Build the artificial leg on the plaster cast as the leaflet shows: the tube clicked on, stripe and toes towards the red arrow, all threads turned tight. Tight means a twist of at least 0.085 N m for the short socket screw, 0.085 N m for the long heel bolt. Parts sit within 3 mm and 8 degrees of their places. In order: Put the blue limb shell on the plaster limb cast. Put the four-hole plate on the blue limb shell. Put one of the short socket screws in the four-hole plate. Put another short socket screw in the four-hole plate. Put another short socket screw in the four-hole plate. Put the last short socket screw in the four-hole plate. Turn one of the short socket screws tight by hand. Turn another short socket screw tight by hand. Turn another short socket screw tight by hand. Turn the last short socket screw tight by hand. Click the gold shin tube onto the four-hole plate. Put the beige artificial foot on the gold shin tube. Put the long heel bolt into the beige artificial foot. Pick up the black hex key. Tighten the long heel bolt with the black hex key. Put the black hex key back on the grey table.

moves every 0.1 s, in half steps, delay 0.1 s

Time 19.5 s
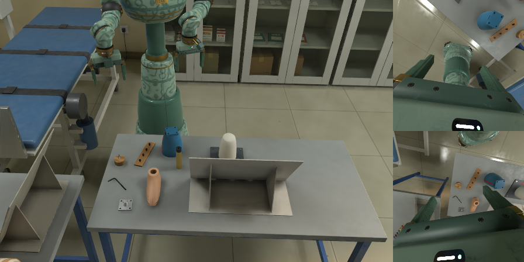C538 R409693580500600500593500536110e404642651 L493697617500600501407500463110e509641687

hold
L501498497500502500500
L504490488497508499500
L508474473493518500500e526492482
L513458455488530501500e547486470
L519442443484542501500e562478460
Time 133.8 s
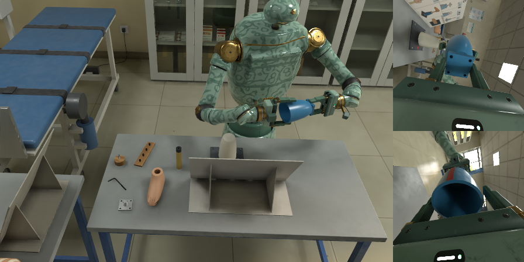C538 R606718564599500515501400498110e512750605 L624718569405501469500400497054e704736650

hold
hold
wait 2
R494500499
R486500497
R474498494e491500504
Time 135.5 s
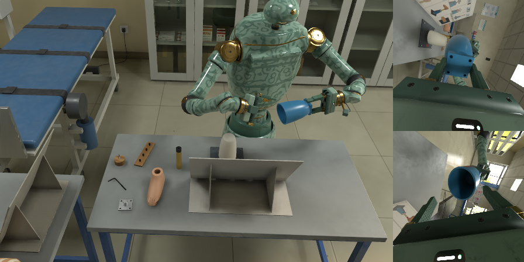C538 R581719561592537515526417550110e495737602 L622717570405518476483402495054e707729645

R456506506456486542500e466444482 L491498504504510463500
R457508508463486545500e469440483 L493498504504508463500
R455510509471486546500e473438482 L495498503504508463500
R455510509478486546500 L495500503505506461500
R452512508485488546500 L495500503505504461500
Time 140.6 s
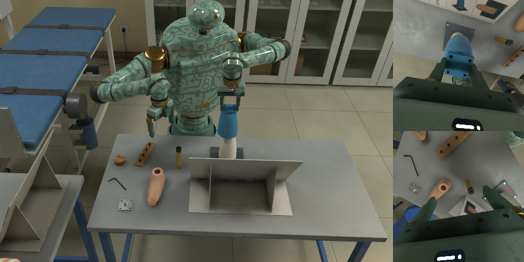C538 R466730544501600500560499580110e400698567 L536714559500600500400500502054e592665605

L501504502
L500514500
L506526501
L507538500500502500500
L507546500
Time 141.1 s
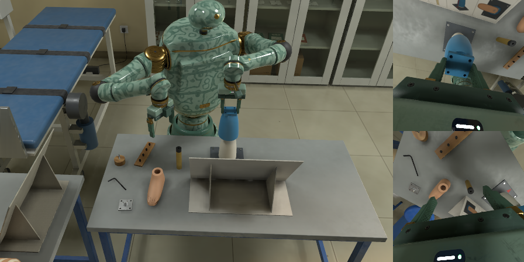C538 R466730544501600500560499580110e400698567 L538718559500600500400500502054e593667605

L504552499
L503554501
L501556502
L501558502
L501558502
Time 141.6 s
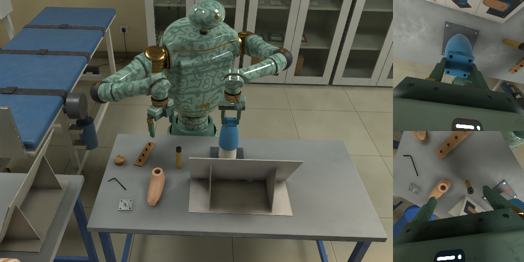C538 R466730544501600500560499580110e400698567 L538733558500600500400500503054e595676603

L498552501
L498544501
L499534503
L501526502
L501518502
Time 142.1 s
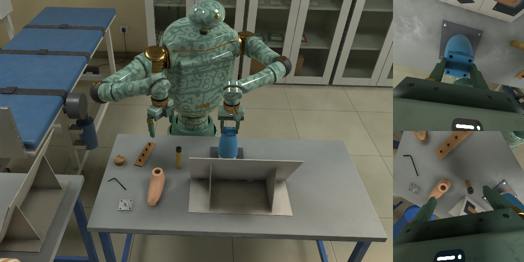C538 R466730544501600500560499580110e400698567 L538745558500600500400500503054e595685603

L500514500
L499508503e500516500
L499506503e500512500
hold
hold
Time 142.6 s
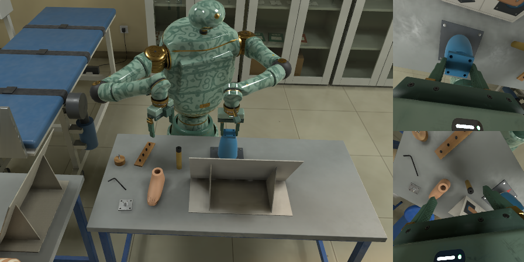C538 R466730544501600500560499580110e400698567 L538748558500600500400500503054e596688603

hold
R498490497500504500460 L501506502500500500531
R493482490500512500460
R484478472500524500460e494476502
R473480453500538500472
R459496433500556500500 L498498501
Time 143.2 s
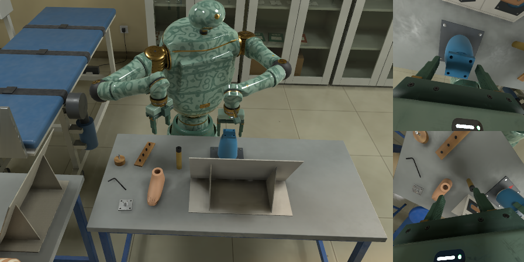C538 R464727542501600500567499575052e400696567 L539749558500600500400500503085e596689603

R452516419500570500500
R447534415500582500500 L500490500
R449544418500592500500 L501478502
R454548425500598500500 L507462503
R458550432500598500500 L514450503
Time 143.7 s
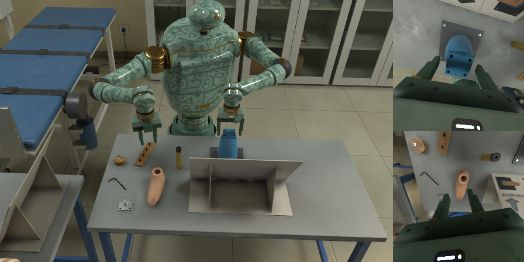C538 R453732521500600501598499519042e399695567 L539747558500600500400500503085e596687603

R460554438498598501500e513522491 L538444503
R461556439498600501500e516526492 L563444503
R461562439498600501500 L592450507
R459566436498598501500 L609456511
R458576434498592501500 L618460517
